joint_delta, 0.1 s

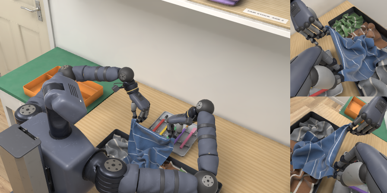R joints 79 55 -60 94 121 -96 -45, 458 -231 158, -19 -2 -98, -7 100 0, 0, tips 15 39 125, 22 51 126, 6 44 124, -12 47 122, -28 88 110. L joints 90 25 -77 97 110 -69 -11, 443 -45 156, -19 -2 -98, -7 100 0, 0, tips 16 -38 125, 22 -51 126, 4 -50 126, -12 -47 122, -28 -49 109. Torso joints 546. Camera -437 -707 1183, 64 45 -62, 61 -79 5

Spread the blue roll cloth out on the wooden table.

R528510519522512491523501t504533483i496479490m499494496r500500500l500501500 L544500506515508490525500t504464482i497521489m501512493r500500500l500499500
